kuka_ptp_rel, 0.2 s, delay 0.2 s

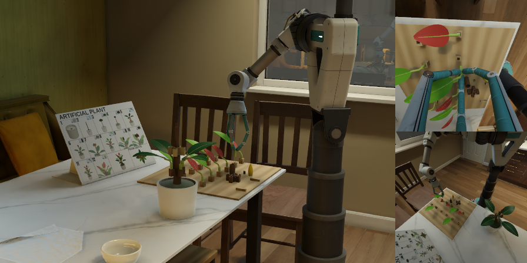R joints 70 110 -117 94 -67 46 31, 195 -578 96, 6 21 -97, -45 88 16, 4, tips 0 -8 199, 8 5 199, -7 5 199. Torso joints 463. Base. Camera 656 1736 698, -13 -97 -22, -99 13 1

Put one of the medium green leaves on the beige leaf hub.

PTP_REL {A1 -1.18, A2 1.08, A3 3.92, A4 5.45, A5 -4.97, A6 1.70, A7 -0.83}
GRIP(0.0)
SET_torso({t1 -4.7})
